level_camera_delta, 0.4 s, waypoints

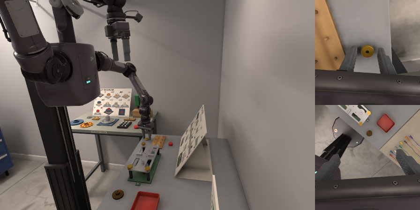R -142 16 683, 0 100 0, 54 0 -84, 110. L -110 599 1125, -1 100 0, -88 -1 47, 39. Base. Camera 622, -2 30 95, 100 5 0

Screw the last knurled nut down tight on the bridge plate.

R500500499501500500500 L500507500500502500500 B500500500
